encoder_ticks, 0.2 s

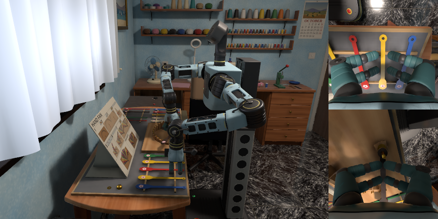R joints 89 5 -108 103 90 -70 -62, 306 65 60, -10 4 -99, -93 35 11, 1, tips 19 -9 108, 19 8 108, -19 9 108, -19 -9 108. L joints 105 110 -125 120 75 -75 -76, 297 460 44, 0 0 -100, 0 100 0, 14, tips 19 15 109, 19 -15 109, -19 -15 109, -19 15 109. Torso joints 685. Base. Camera 320 1376 662, 3 -95 -32, -100 -3 1
3055,2109,820,3223,3071,1253,1341,1,19,-9,108,19,8,108,-19,9,108,-19,-9,108,3244,3297,622,3414,2896,1200,1185,14,19,15,109,19,-15,109,-19,-15,109,-19,15,109,685,0,0,2048

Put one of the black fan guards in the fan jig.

3047,2106,813,3218,3063,1260,1341,0,19,-8,107,19,5,106,-19,4,104,-19,-4,104,3244,3297,622,3414,2896,1200,1185,14,19,15,109,19,-16,109,-19,-16,109,-19,16,109,685,0,0,2048
